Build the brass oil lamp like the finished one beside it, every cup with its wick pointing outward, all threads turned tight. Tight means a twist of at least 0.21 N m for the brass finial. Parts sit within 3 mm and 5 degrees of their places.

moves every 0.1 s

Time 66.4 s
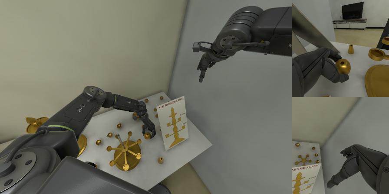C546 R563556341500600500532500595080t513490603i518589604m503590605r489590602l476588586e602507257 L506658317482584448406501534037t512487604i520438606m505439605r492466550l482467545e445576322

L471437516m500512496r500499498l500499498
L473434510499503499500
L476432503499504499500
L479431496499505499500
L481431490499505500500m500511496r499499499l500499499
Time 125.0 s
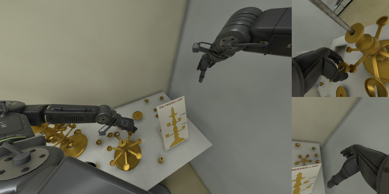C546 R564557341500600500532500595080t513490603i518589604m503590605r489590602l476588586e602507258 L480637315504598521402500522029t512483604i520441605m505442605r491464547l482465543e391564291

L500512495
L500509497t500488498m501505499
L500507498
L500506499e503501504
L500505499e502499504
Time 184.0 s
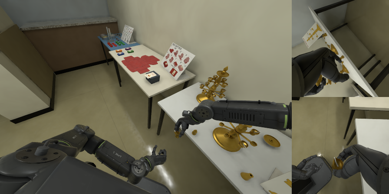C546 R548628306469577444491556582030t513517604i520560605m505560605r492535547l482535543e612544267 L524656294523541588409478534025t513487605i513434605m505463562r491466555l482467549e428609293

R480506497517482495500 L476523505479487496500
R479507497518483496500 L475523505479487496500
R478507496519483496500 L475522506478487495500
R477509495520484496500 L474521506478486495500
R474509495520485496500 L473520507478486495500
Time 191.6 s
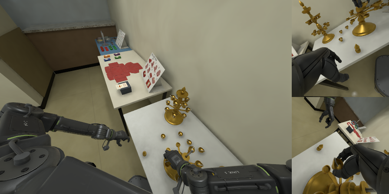C546 R535651278501599510453492588029t513517604i520559605m504559605r491536547l482535543e616582251 L468669308510598481412500452025t513487605i513434605m505463562r491466555l482467549e395571295

R504502496
hold
hold
hold
hold
hold
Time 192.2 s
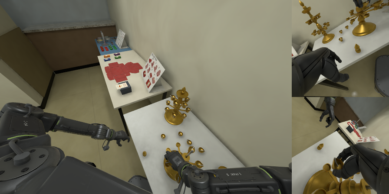C546 R536651277502600510453492588029t513517604i520559605m504559605r491536547l482535543e617582249 L468669308510598481412500452025t513487605i513434605m505463562r491466555l482467549e395571295

R501500499
hold
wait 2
R498505497499500500500
R495511495t499512498m501494498
R494514494
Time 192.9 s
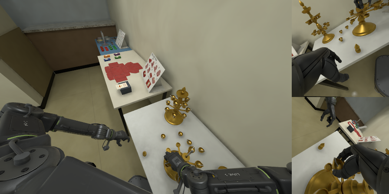C546 R535653277502600509453493588030t513517604i520559605m505560605r491536547l482535543e616583250 L468669308510598481412500452025t513487605i513434605m505463562r491466555l482467549e395571294

R495514495499500500500
R497512497
R499510498
R499508499t502512498
R500507499
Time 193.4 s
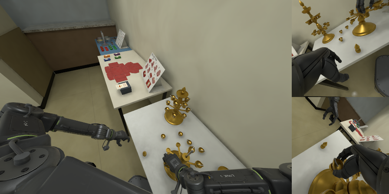C546 R534658276502600508453494588030t512517605i520559605m506560605r491536547l482535543e614586249 L468669308510598481412500452025t513487605i513434605m505463562r491466555l482467549e395571294

Re500505496
hold
hold
hold
hold
Rt501506499i499497499m500497499
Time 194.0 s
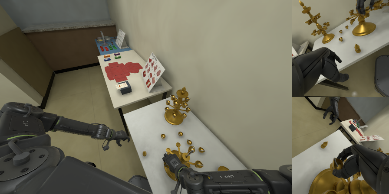C546 R534659276502600508453494588030t513517605i520559605m506560605r491536547l482535543e614587248 L468669308510598481412500452025t513487605i513434605m505463562r491466555l482467549e395571294

Rt499500500i500499500m500499500
Rt500499500i500501500m500501500
Rt500499500i500502500m500502500
Rt500498500i500503500m500502500
Rt500497500i500503500m500503500
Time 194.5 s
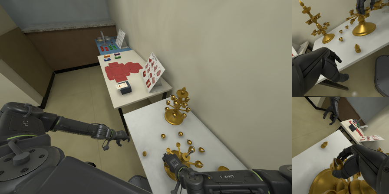C546 R534659276502600508453494588034t513515605i520561605m506562606r491536547l482535543e615587248 L468669308510598481412500452025t513487605i513434605m505463562r491466555l482467549e395571294

Rt500492500i500509500m500508500r500498502l500499502
Rt500494500m500508500r500499502
Rr500498506l501498504
Rl500500503
Rr500500503
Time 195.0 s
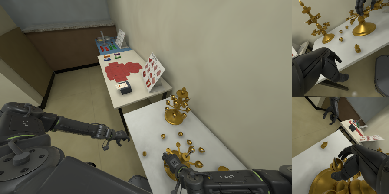C546 R534659276502600508453494588049t512508605i520570605m506570606r491534552l482534547e614587248 L468669308510598481412500452025t513487605i513434605m505463562r491466555l482467549e395571294

Rr500500502l500500501
Rl500500501
Rr500500502
R500499499l501500501
R500498499
R500493499
R501487499l500499501
R504482493499501500500
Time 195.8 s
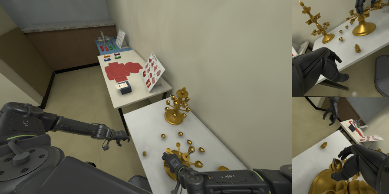C546 R534657276502600508453494588050t512508605i520570605m506570606r491534555l482534549e615586248 L468669308510598481412500452025t513487605i513434605m505463562r491466555l482467549e395571294

R511482482496502501500
R521484472491504503500e522485467
R531488465486506506500
R542491465483508507500e533467440
R552492467482509508500e531458429
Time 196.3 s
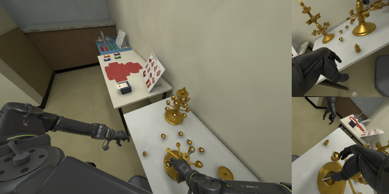C546 R542651266497600495458503591050t512508605i520570605m506571606r491534555l482533550e624579235 L468669308510598481412500452025t513487605i513434605m505463562r491466555l482467549e395571294

R560492474484509507500e524454424
R565492483487509506500e517453424
R567492493491508505500e508458432
R568493503496507503500e501466444
R567496513500505501500e498476460
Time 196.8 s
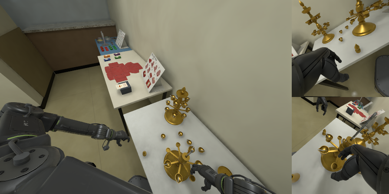C546 R567648259488597479467516593050t512508605i520570605m506571606r491534555l482533550e630562207 L468669308510598481412500452025t513487605i513434605m505463562r491466555l482467549e395571295

R565500522503504498500e498485476
R561505529504503497500
R557510535506503496500
R552515540507502495500
R546521544508501494500
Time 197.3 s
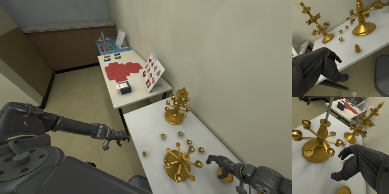C546 R592651271490598485472512595050t512508605i520570605m506571606r491534555l482533550e630559204 L468669308510598481412500452025t513487605i513434605m505463562r491466555l482467549e395571295

R539526547508501494500
R532532549508501494500
R525537549507501495500
R518542548507500495500
R510544544506500496500
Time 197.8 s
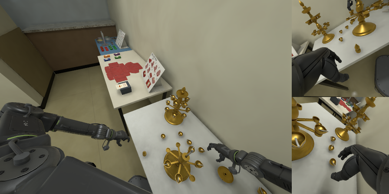C546 R605664290496600495474504596050t512508605i520570605m506571606r491534555l482533550e630566221 L468669308510598481412500452025t513487605i513434605m505463562r491466555l482467549e395571295

R504542538505500496500
R500534528504500497500
R498521516
hold
hold
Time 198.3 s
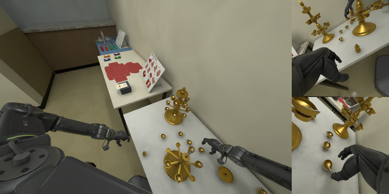C546 R607676301500600500474500596050t512508605i520570605m506571606r491534555l482533550e625577232 L468669308510598481412500452025t513487605i513434605m505463562r491466555l482467549e395571294

hold
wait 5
R499499499
hold
hold
hold
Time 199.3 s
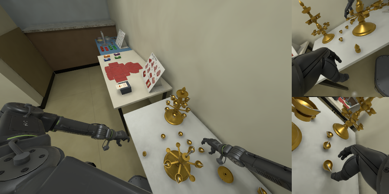C546 R607676302500600500474500596050t512508605i520570605m506571606r491534555l482533550e625577231 L468669308510598481412500452025t513487605i513434605m505463562r491466555l482467549e395571294

R495508499
R491516500
R489525500
R491528500
R494527500
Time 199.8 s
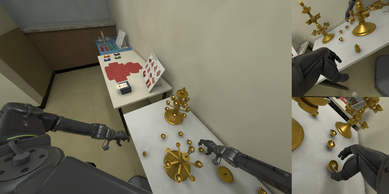C546 R604684302500600500474500596050t512508605i520570605m506571606r491534555l482533550e622583233 L468669308510598481412500452025t513487605i513434605m505463562r491466555l482467549e395571294

R496523500
R498515499
hold
hold
hold
hold
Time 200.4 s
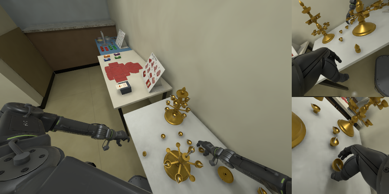C546 R603689302500600500474500596050t512508605i520570605m506571606r491534555l482533550e620588234 L468669308510598481412500452025t513487605i513434605m505463562r491466555l482467549e395571294

Rt500505500i500495500m500495500
hold
Ri500495500m500494500
Rt500504500i500495500m500494500
Rt500504500i500494500m500494500
